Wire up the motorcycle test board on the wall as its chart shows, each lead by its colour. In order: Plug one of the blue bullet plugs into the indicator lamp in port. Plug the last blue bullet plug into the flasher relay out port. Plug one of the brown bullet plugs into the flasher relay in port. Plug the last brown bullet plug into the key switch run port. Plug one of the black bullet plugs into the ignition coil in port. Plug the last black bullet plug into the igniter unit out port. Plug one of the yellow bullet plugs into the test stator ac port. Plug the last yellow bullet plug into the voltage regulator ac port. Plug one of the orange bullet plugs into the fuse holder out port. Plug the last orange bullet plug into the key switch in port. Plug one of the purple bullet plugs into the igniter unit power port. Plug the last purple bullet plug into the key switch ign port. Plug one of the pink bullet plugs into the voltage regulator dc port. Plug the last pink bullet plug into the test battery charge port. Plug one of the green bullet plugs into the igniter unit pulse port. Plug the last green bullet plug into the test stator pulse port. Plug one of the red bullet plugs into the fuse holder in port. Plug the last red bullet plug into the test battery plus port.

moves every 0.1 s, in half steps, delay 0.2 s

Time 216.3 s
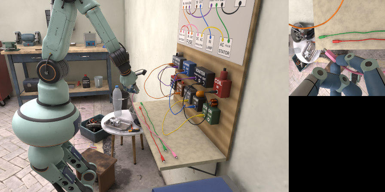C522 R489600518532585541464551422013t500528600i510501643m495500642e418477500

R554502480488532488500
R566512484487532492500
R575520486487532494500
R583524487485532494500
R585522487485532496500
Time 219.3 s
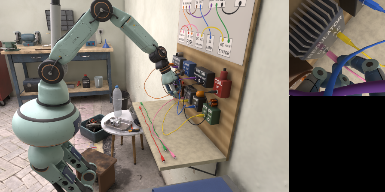C522 R549604509547586481416538462014t500528600i511504643m496503642e451497510

hold
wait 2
Ri484493490m512492490
Rm513492489
Rt500500501
hold
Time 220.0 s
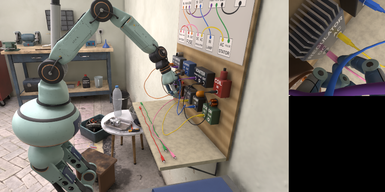C522 R549604509548586481416538462013t500528600i510503643m495502642e451497510

Rt500501502i486495491
hold
hold
hold
hold
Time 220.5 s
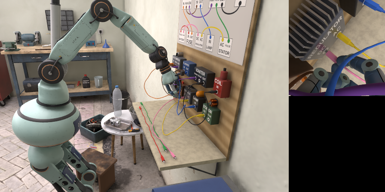C522 R549604509547586481416538462014t500529602i510503643m495502642e451497510

R513498504
R517498505
R521498507
R523498507
R525498506
R521500505
R519498505
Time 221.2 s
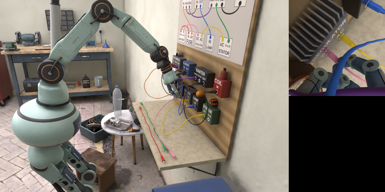C522 R551604509547586481415538463016t500529602i509506643m494505643e453498510

hold
R509500503t500499498
R500502500
hold
Ri486493491m515492489
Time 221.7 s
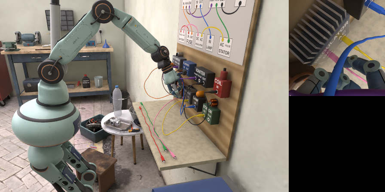C522 R551604509547586481416538463016t500528601i509506643m494506643e452498510

hold
hold
hold
hold
Rt500501502i507504499m493504499
